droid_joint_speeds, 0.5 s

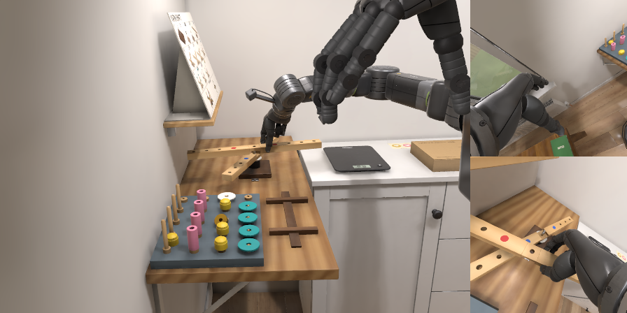R joints 97 72 -92 100 -126 94 -68, 493 -498 127, 19 4 -98, 15 -99 -1, 27, tips 14 25 124, 24 67 126, 6 68 125, -10 42 56, -22 41 51. L joints 11 127 32 102 120 -80 30, 365 329 443, 0 0 -100, -100 0 0, 96, tips 15 12 123, 21 -106 124, 4 -106 125, -13 -107 122, -28 -104 102. Torso joints 263. Base. Camera 472 685 526, 10 -93 -34, -100 -8 -5

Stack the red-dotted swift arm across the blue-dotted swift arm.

[-0.02, -0.17, 0.02, -0.52, 0.01, 0.23, 0.25, 0.87, 0.002, 0.000, -0.002, 0.000, 0.000, 0.000, 0.000, 0.000, 0.000, 0.000, 0.000, 0.000, 0.000, 0.000, 0.000, 0.00, 0.00, 0.00, 0.00, 0.00, 0.00, 0.00, 0.00, 0.000, 0.000, 0.000, 0.000, 0.000, 0.000, 0.000, 0.000, 0.000, 0.000, 0.000, 0.000, 0.000, 0.000, 0.000, 0.000, 0.000, 0.000, 0.000]
